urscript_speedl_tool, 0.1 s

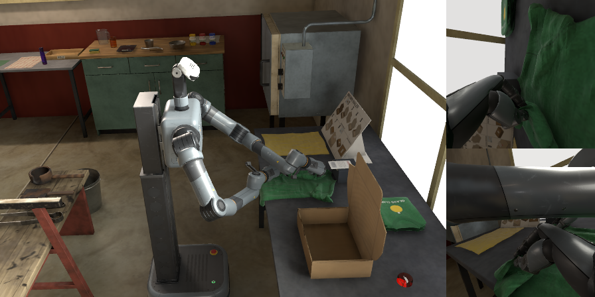R 203 1163 1853, 2 56 83, 93 -32 19, 0, tips 15 37 124, 24 52 125, 6 52 126, -13 48 121. L 438 1170 1807, 19 73 66, -96 -2 29, 2, tips 16 -33 124, 24 -51 125, 6 -52 125, -13 -51 121. Base. Camera 1210, -2 48 87, 100 4 0

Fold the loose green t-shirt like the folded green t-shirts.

speedl(in_tool([0.000, 0.000, 0.000, 0.00, 0.00, 0.00]), a=5) # right
rq_move(254) # right
set_thumb([0.000, 0.000, 0.000]) # right
set_index([0.000, 0.000, 0.000]) # right
set_middle([0.000, 0.000, 0.000]) # right
set_ring([0.000, 0.000, 0.000]) # right
speedl(in_tool([0.000, 0.000, 0.000, 0.00, 0.00, 0.00]), a=5) # left
rq_move(191) # left
set_thumb([0.000, 0.063, 0.007]) # left
set_index([0.001, -0.020, -0.008]) # left
set_middle([0.000, -0.047, -0.004]) # left
set_ring([0.007, 0.010, 0.002]) # left
set_base([0.000, 0.000, 0.00])
